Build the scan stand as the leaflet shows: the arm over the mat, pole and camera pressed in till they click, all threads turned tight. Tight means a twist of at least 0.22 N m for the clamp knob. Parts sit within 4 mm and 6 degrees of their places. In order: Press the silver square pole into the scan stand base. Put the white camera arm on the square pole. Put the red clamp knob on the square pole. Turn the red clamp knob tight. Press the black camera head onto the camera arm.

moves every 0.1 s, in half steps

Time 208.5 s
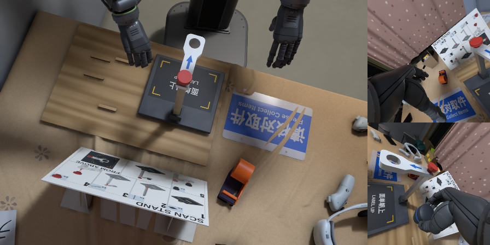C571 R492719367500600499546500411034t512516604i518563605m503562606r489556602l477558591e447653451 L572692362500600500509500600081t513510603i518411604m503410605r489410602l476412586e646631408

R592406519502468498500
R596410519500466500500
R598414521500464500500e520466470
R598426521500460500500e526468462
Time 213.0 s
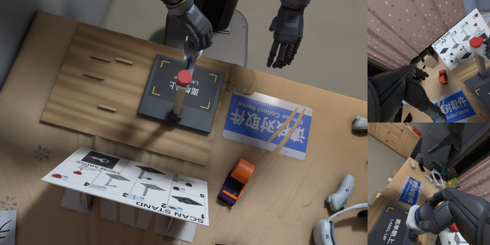C571 R527707374500600500582500442034t512516604i517563605m504563606r489556602l477558591e456649438 L572692362500600500509500600081t513510603i518411604m503410605r489410602l476412586e646631408

R502500504
hold
hold
R502500502t504533488i499481495m500488496
R502504502t504535487i499479495
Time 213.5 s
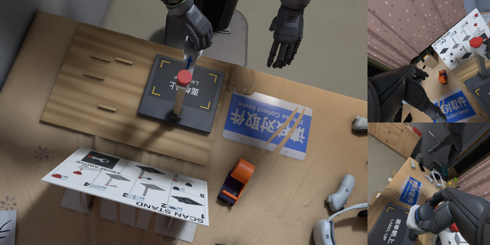C571 R527707375500600500582500442033t513517604i517563605m504562605r489556602l477558591e456649438 L572692362500600500509500600081t513510603i518411604m503410605r489410602l476412586e646631408

R502506502m500487496
R502506502t504535486
R502504502
R502504502
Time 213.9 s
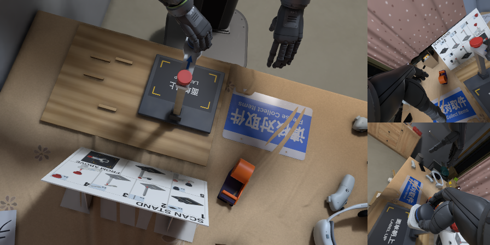C571 R527708375500600500582500442033t513517604i516564605m503563606r489556602l477558591e456650438 L572692362500600500509500600081t513510603i518411604m503410605r489410602l476412586e646631408

R500504502
R500504502
R500506502t502534487i500477494
R502508502
